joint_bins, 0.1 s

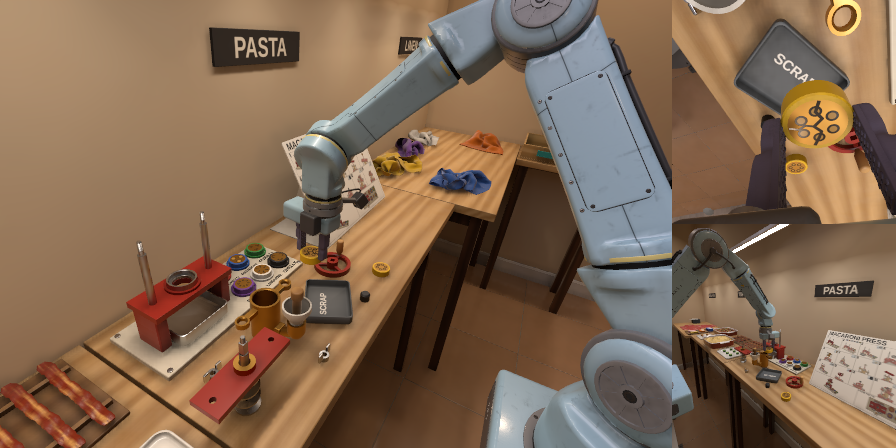R joints 39 35 35 108 -42 53 -83, 529 -110 157, 0 0 -100, 99 -16 0, 41. Torso joints 585. Base. Camera 266 385 528, 38 -79 -48, -88 -46 7

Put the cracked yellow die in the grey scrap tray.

134 131 125 132 127 119 128 113 128 128 128 128
